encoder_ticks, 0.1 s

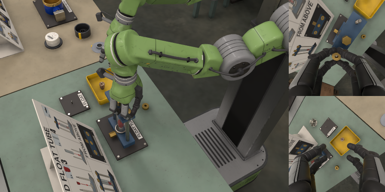R joints 0 -33 78 62 149 101 -76, 535 -198 182, 39 0 -92, -65 -70 -28, 54, tips 18 -35 146, 18 35 146, -18 35 147, -18 -35 147. L joints -16 31 20 63 118 150 163, 594 51 206, 0 0 -100, -87 -49 1, 0, tips 19 5 147, 18 -8 147, -18 -7 147, -18 7 147. Torso joints 847. Base. Camera 819 531 962, -31 -53 -79, -88 48 2
2049,1671,2935,2757,3741,3201,1180,54,18,-35,146,18,35,146,-18,35,147,-18,-35,147,1868,2397,2275,2765,3393,3758,3906,0,19,5,147,18,-8,147,-18,-7,147,-18,7,147,847,0,0,2048

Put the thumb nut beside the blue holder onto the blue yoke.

2049,1671,2935,2757,3741,3201,1180,53,18,-34,146,18,34,146,-18,35,147,-18,-36,147,1867,2395,2275,2760,3407,3739,3849,0,18,3,145,18,-5,145,-18,-2,145,-18,2,144,848,0,0,2048
